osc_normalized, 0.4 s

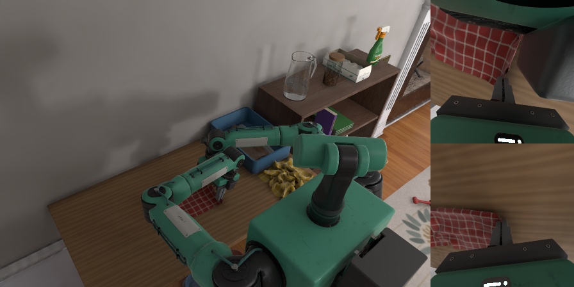R 636 -101 29, 0 23 -97, 0 -97 -23, 2. L 528 -86 27, 3 24 -97, -1 -97 -24, 2. Base. Camera -177 554 1158, 57 -49 -66, -62 -78 4

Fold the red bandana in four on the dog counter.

[0.033, -0.250, -0.001, 0.014, 0.010, 0.001, 0.95, 0.026, -0.253, 0.002, 0.019, 0.000, 0.001, 0.94, 0.000, 0.000, 0.000]
